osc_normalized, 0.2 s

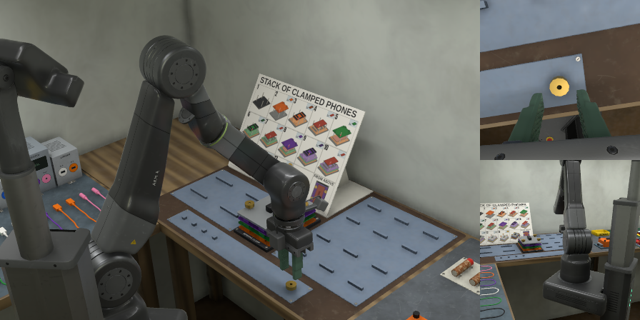R 268 -355 59, 0 0 -100, -72 -69 0, 36. Camera -1004 -496 1038, 87 16 -47, 15 -99 -7

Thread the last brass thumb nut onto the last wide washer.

[-0.002, 0.000, -0.006, -0.001, 0.000, 0.055, 0.35]
